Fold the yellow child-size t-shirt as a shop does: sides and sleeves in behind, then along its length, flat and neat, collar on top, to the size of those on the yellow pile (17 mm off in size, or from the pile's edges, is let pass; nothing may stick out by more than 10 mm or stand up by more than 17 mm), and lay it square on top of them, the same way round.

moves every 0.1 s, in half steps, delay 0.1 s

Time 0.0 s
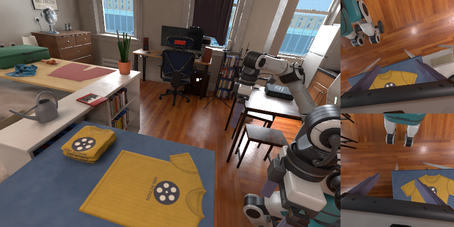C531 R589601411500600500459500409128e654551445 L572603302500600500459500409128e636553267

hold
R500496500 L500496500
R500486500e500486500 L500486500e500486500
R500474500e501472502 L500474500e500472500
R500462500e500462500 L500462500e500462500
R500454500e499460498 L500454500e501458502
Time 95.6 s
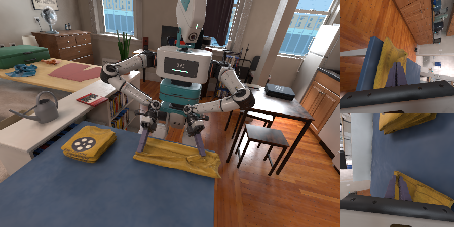C531 R480657406481559422514581557026e429579472 L562656405524553419516415449014e599581426

R500496500 L501496497
R499496498 L499496498
R499496498 L499496498
hold
hold
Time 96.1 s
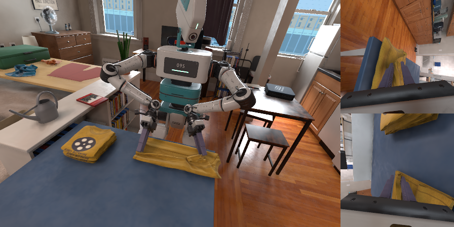C531 R480656406481559422514581557027e429579472 L562655405524553419516415449026e600580426

hold
R501500502 L499500503
R501500504 L499500504
R501500508 L499500509
R502500512 L496498512501500497500
R504500518e503496497 L493498517
R504498520502500499500 L494496519
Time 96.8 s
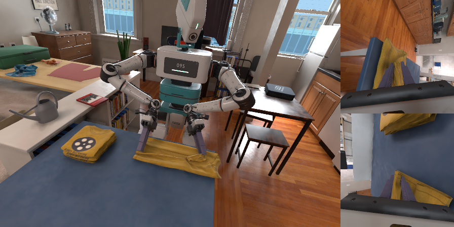C531 R480656408481559422514581557027e429579472 L561655407525553419515415449026e598581426

R507494521 L495494523501500497500
R506492523 L493494523503500497500
R506492523503500501500 L491492524503500497500e480498498
R505490521504500501500 L492488522503500497500e472484497
R506488517506500498500 L496486514504500494500e480480496
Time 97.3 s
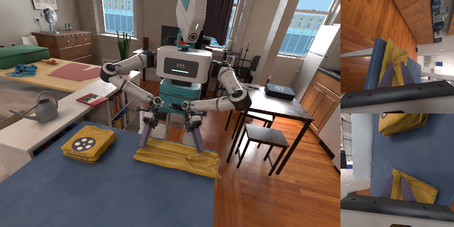C531 R482654414481561423514579559027e429577472 L559653413526554420513416447026e593581426

R501486510508500497500 L497484509509502490500e492478496
R500482506514500497500 L497480505515506487500e494460496
R501476504518500496500 L499476503519508481500e488440496
R501472504518500496500 L500472500520508478500
R501470504518500496500 L500468500521508480500e491430503
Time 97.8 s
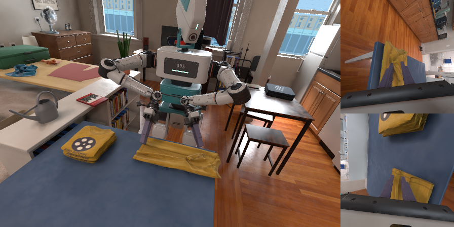C531 R482649417483570430517572568027e426570474 L559647415530560426499423437026e591569425

R501468502520502496500 L502468499521508480500e493430504
R500466500519502494500 L500468500521508480500
R500468500520500496500 L498470501522508484500
R500470500520500496500 L500472500522510490500
R500472500520500496500 L500474500524510502500
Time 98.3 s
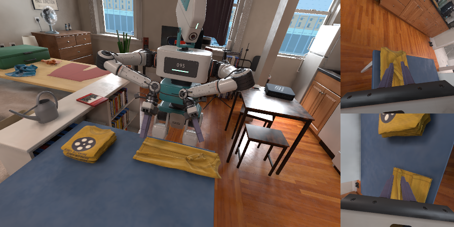C531 R482640417486582444520557579027e424560476 L559639415535569436482439423026e594555426

R500474500521500495500 L498474501525508511500
R502474499521500495500 L494474500524508515500
R502474499521500495500 L491476499525508517500
R500474500521500495500 L489478499527508516500
R499474498521500495500 L489478499527508516500e564504521
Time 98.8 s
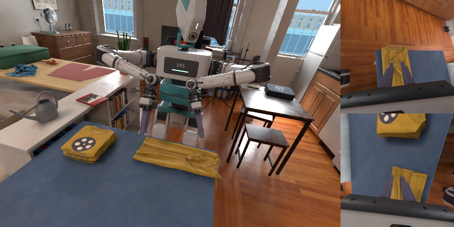C531 R483633417490592462522539589027e424555477 L557632416521585453480456412026e613549431

R501476497521500495500 L487476500527508516500e555510519
R501476497521500495500 L487478500524508515500
R501478496520500496500 L487480498522508514500
R499480498516500497500 L487484498522506514500
R499484498514500497500 L489486499518506511500
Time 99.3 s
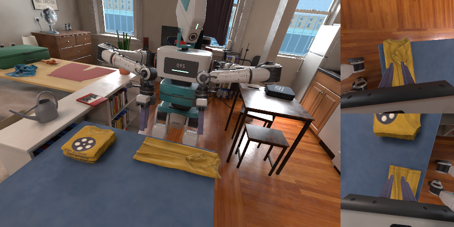C531 R483626416495598481524520595027e427554475 L554626416505596473478475406026e625551435

R501486497511500496500 L492488501514506510500
R501490497509500497500e511492494 L492492501511504507500
R501492497508500497500 L494494500508502506500
R499494498 L496496499506502504500
R500498500503500501500 L497498499505500503500
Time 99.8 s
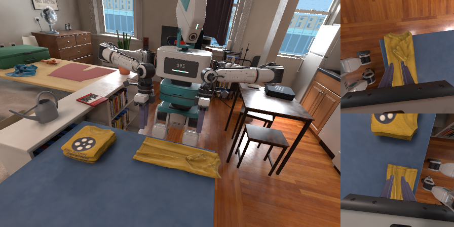C531 R483623416498600490524510597027e429553473 L551623416497599485476485404026e628553436

R500500500503500501500
hold
hold
hold
L501504497500498500493
L502508493500494500500
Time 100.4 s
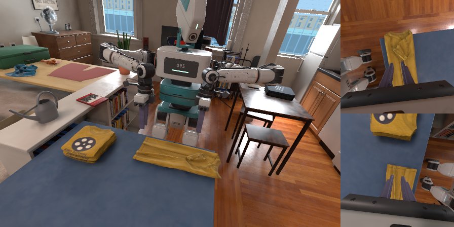C531 R483623416498600492524509597027e430553473 L551623415497599487476486404026e628553436

L504514486502488499500
L506520479504484501500
L508528472504476501493
L508534468504470501500
L508540466504466501495
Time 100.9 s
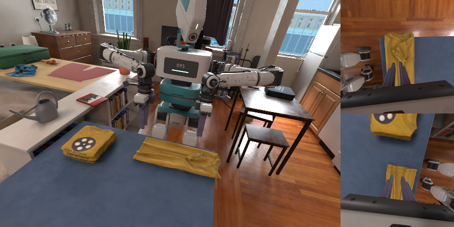C531 R483623416498600492524509597027e430553473 L553629410499599490493490401013e626556435

L509542465507464502500e491514492
L508542468507464502497
L508540472506464500500
L506540479506462500500
L503540484505464503500
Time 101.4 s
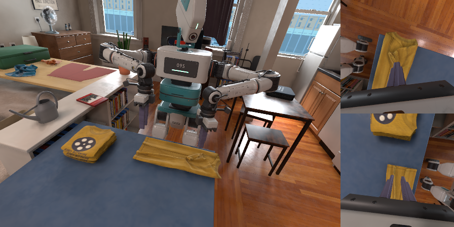C531 R483623416498600492524509597027e430552473 L555640401501600496527496404000e623561432

L503540489505468503500
L502538493504474501500
L499536498502484499500
L500534500
L500534500e497506499
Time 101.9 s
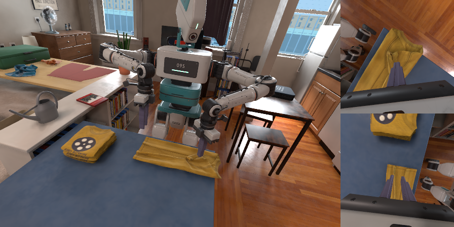C531 R483623416498600492524509597027e430552473 L555651399500600500549500413000e621566431

L500530500
L500524500
L500522500
L500516500
L500512500
